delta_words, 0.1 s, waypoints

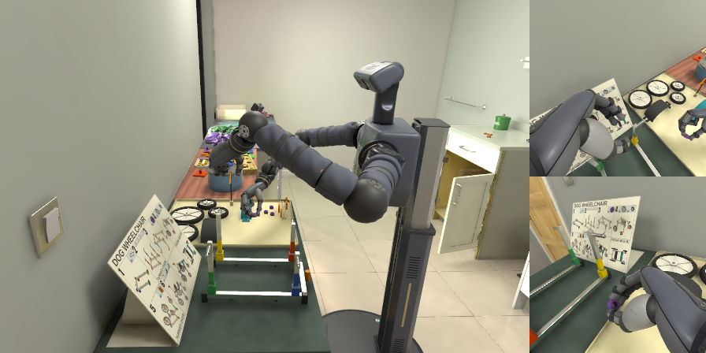R -33 594 1204, 17 70 -69, -95 -7 -31, 11, tips 16 34 125, 24 61 126, 6 59 125, -10 42 56, -22 41 51. L -97 336 954, 13 87 48, 97 0 -26, 28, tips 15 -25 125, 24 -69 126, 6 -68 125, -10 -40 66, -21 -39 59. Base. Camera 1523, 0 35 94, 100 -1 0

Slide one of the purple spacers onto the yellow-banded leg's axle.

R left 30 up 19 near 26 tipnear 14 cw 9 tipright 13 close 11t501510498i499494498m500496498r501499501l500500500 L right 0 tipaway 0 open 1t500500500i500500500m500499500r500500498l500499499 B500500500
